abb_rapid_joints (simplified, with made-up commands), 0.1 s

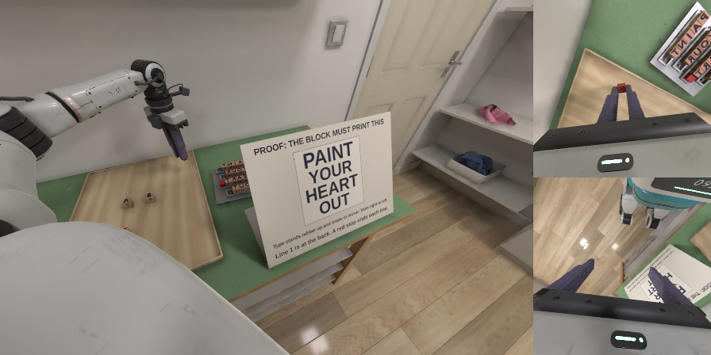R joints 155 31 -114 94 -36 101 -123, 342 -146 378, 0 0 -100, 0 100 0, 128. L joints 88 81 -83 74 -92 95 -2, 415 601 83, 1 0 -100, 8 -100 0, 19. Torso joints 289. Base. Head 34 43. Camera 139 47 464, 61 41 -68, 56 -83 0
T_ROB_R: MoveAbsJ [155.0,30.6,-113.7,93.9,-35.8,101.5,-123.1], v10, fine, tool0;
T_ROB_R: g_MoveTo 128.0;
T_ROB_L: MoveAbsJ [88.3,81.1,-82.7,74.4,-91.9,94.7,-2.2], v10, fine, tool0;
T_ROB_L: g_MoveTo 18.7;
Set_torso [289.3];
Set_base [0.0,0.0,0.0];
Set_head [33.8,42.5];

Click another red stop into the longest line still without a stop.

T_ROB_R: MoveAbsJ [155.2,30.6,-113.9,93.9,-35.6,101.4,-123.3], v10, fine, tool0;
T_ROB_L: MoveAbsJ [94.3,77.2,-88.8,79.3,-90.5,94.9,-12.8], v400, fine, tool0;
T_ROB_L: g_MoveTo 0.0;
Set_head [33.7,42.5];
